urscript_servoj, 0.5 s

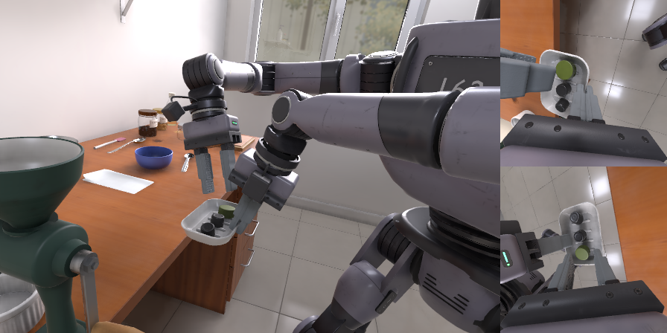R joints 72 64 -74 104 -76 79 -1, 417 -256 118, -5 41 -91, 61 -71 -36, 37. L joints 85 -17 -98 70 -105 68 -48, 404 -188 77, 21 -24 -95, -62 72 -32, 3. Torso joints 313. Camera 616 165 332, -49 -80 -34, -87 49 12
servoj([1.2622, 1.1134, -1.2988, 1.8218, -1.3347, 1.3742, -0.0150]) # right
rq_move(153) # right
servoj([1.4762, -0.2945, -1.7072, 1.2223, -1.8378, 1.1912, -0.8429]) # left
rq_move(246) # left
set_torso([0.313])

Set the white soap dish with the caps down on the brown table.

servoj([1.3754, 0.8213, -1.3548, 1.4385, -1.3916, 1.6555, -0.0918]) # right
rq_move(219) # right
servoj([1.4776, -0.2931, -1.7070, 1.2258, -1.8399, 1.1902, -0.8402]) # left
rq_move(254) # left
